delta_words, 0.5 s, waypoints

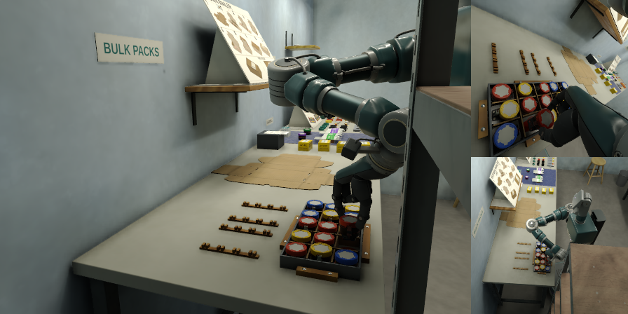R 223 287 652, 0 100 2, -40 -2 92, 23, tips 15 20 124, 16 71 126, 6 45 63, -10 43 56, -22 42 51. Base. Camera 367, -1 23 97, 100 3 0

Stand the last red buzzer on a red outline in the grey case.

R left 1 down 26 away 1 tipaway 0 close 15t500511498i501490498m500499500r500499500l501499501 B500500500
